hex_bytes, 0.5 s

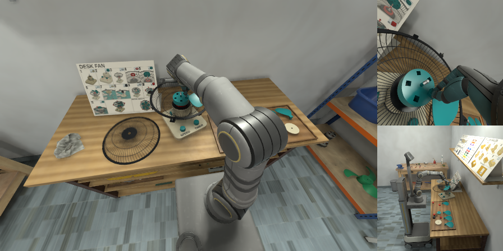R -9 398 505, 4 100 1, 26 -2 97, 0, tips 13 31 105, 14 42 105, 6 36 62. Base. Head -9 53. Camera 607, 0 79 61, 100 0 0

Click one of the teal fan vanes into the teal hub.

8087F187A800800800FFF8068257F98117CE7EE8008007F2800800800800800
